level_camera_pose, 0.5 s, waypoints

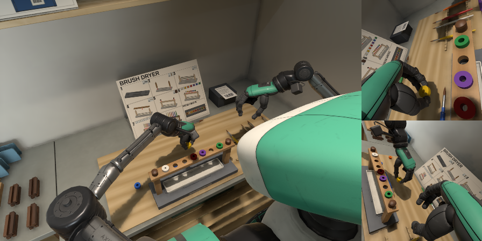R 220 512 600, -22 97 -11, -92 -17 34, 33, tips 15 23 124, 24 71 125, 6 71 125, -10 40 66, -21 39 60. L -3 637 572, 3 100 -1, -52 1 -85, 16, tips 15 -33 124, 24 -64 126, 6 -63 125, -10 -40 59, -21 -40 54. Base. Camera 763, -3 66 75, 100 5 0
R555628400478597489408483534033t500500500i500500500m500500500r500500500l500500500 L499659393503600499448501415016t500500500i500500500m500500500r500500500l500500500 B500500500

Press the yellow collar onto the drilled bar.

R555628400478597490408483534033t500500501m500499500 L489646369519598493464501407002t501485495i499509498m499507497r500499497l500499497
